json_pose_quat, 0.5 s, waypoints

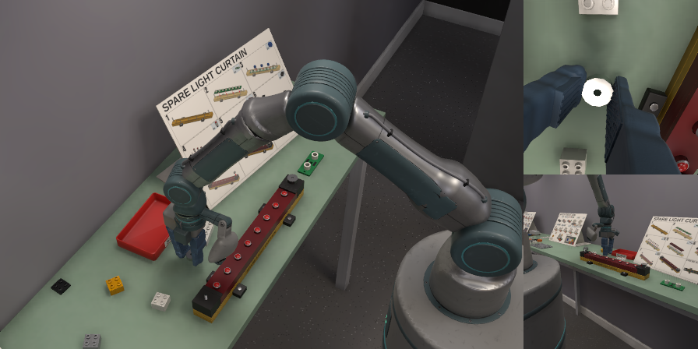R 613 99 39, -1 -1 -100, -100 8 1, 24. Base. Camera 75 899 1276, 30 -64 -71, -91 -42 0
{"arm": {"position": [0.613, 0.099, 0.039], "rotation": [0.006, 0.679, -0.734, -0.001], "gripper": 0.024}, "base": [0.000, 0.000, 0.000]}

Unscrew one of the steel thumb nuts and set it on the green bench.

{"arm": {"position": [0.614, 0.099, 0.013], "rotation": [0.002, 0.679, -0.734, 0.001], "gripper": 0.038}}
